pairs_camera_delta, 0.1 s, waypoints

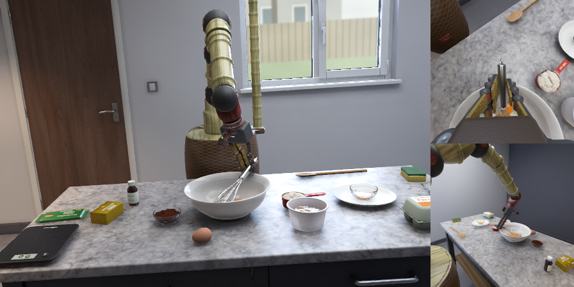R 116 79 1328, 31 78 54, 81 8 -58, 19. Camera 1401, -6 -97 -22

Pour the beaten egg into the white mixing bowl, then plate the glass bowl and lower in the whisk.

position x=+0 y=+3 z=+1 rotation rx=-0.2 ry=+0.2 rz=-0.5 grip=-10
